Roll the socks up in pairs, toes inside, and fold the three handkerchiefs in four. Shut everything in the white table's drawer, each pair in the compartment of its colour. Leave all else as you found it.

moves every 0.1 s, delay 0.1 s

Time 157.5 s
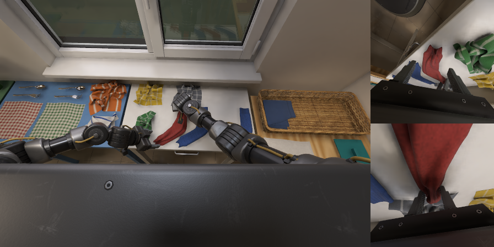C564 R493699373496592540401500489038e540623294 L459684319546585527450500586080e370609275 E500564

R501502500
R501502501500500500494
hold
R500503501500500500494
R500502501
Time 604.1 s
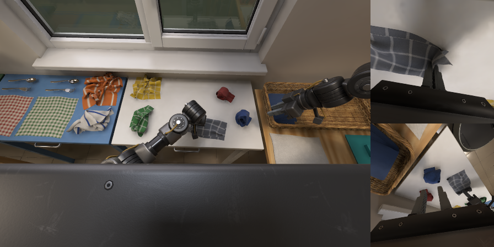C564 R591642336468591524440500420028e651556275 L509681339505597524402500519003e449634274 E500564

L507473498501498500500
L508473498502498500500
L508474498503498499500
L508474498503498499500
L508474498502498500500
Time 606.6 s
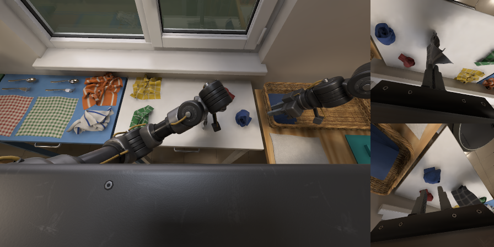C564 R591642336468591524440500420028e651556275 L520638336501592540400500503003e455624291 E500564

hold
hold
hold
hold
hold
L495496500501499500500
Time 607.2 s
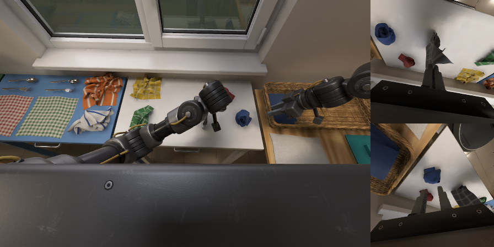C564 R591642336468591524440500420028e651556275 L520638336501592540400500503003e455624291 E500564

L492495499501498500500e498503497
L493497499e500504494
L497499500500499499500
hold
hold
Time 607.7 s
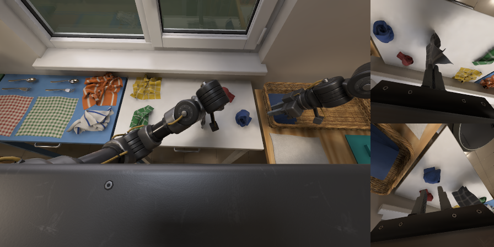C564 R591642336468591524440500420028e651556275 L517636336501591541400501501003e454625290 E500564

hold
hold
hold
hold
hold
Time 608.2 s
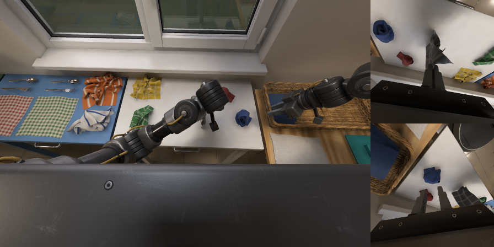C564 R591642336468591524440500420028e651556275 L517636336501591541400501501003e454625290 E500564

hold
hold
hold
hold
hold
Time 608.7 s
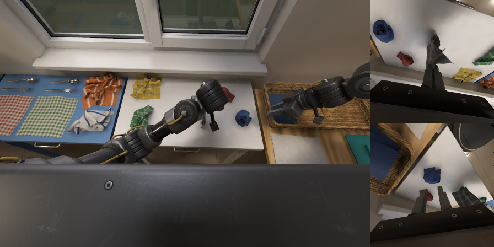C564 R591642336468591524440500420028e651556275 L517636336501591541400501501003e454625290 E500564

hold
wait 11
L493499499
L487498499501500499500
L481498499501500497500
L477498499501501497500
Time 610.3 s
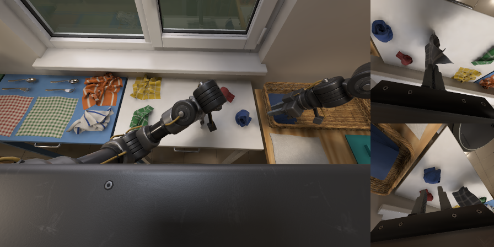C564 R591642336467591524440500420028e651556275 L515636336502591541400501501003e452626290 E500564

L476498500501501497500
L476498500501500497500
L476499500501500497500
L476500500501500497500
L475500501
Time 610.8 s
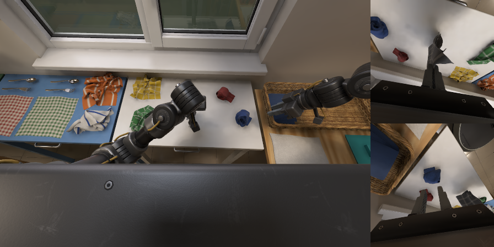C564 R591642336467591524440500420028e651556275 L503635336508590543400508503003e442631284 E500564

L475500501500499498500
L475500500499498498500
L475500500499498499500
L475501500499498500500
L476501501499498499500
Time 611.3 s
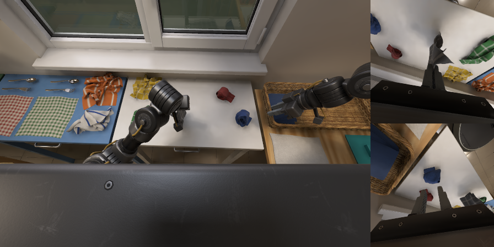C564 R592642336467591524440500420028e651556275 L491635336511590542401511501003e434634278 E500564

L475502501499497499500
L478504500498497499500
L492508499496498499500
L508512499494498499500
L517514499495499500500
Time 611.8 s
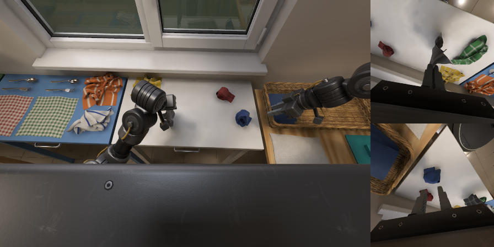C564 R592642336468591524440500420028e651556275 L479637336511591539401514496003e431636273 E500564

L521514499496500500500
L521513499497500500500
L521512499498501499500
L521512499498501499500
L522512499498501500500
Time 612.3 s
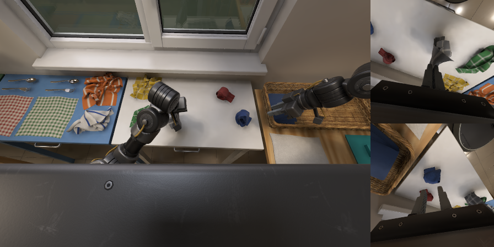C564 R591642336468591524440500420028e651556275 L489644336511594532401513495003e437636273 E500564

L522512500499502500500
L520513499
L520514499499502499500
L520514499
L519515499500501500500
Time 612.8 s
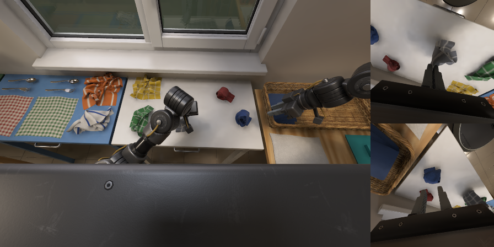C564 R591642336468591524440500420028e651556275 L501651336512595530401513497003e443635273 E500564

L519515499500502500500
L518516499
L517517499500502499500
L516519499500502500500
L515519499500502500500
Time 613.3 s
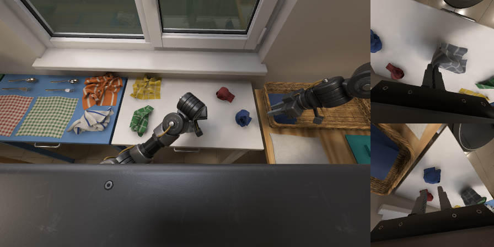C564 R591642336468591524440500420028e651556275 L511660335513595529401513500003e447635273 E500564

L511514500
L507510499500501499500
L503505500
hold
L500500500
